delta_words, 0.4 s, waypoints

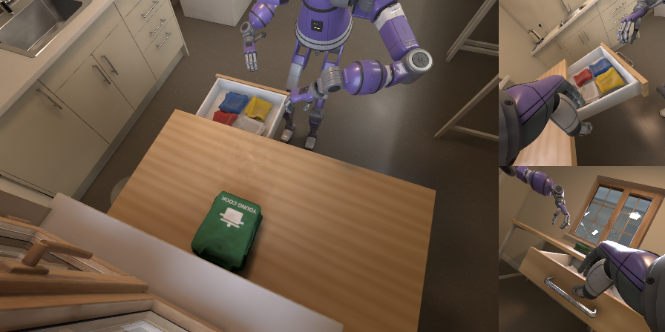R -51 1006 1072, 12 74 -67, -6 -66 -75, 28, tips 15 25 125, 21 69 125, 4 68 125, -12 69 122. L 136 883 699, 0 100 0, 96 0 -28, 40, tips 15 -19 124, 21 -75 125, 4 -74 125, -13 -75 121. Base. Camera 1816, -7 90 44, 100 8 0

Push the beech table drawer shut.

R down 40 tipnear 7 cw 13 close 1t500500499i500500499m500500500r500500500 L right 0 open 1t500501500i501500500m500500500 B500500500
